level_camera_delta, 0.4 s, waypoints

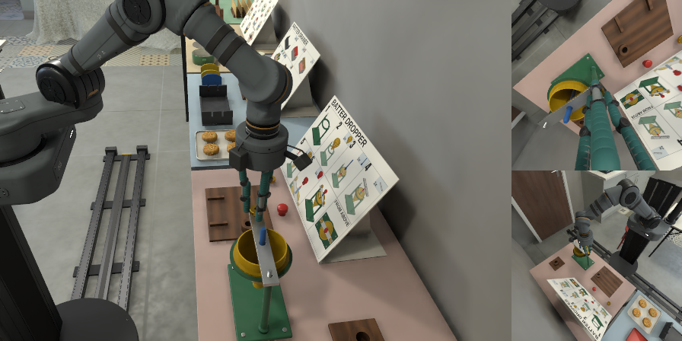R 29 577 629, -1 100 1, -28 -1 96, 27. Base. Camera 1541, 3 60 80, 100 -5 0

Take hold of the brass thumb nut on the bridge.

R501499500500556500493 B500500500
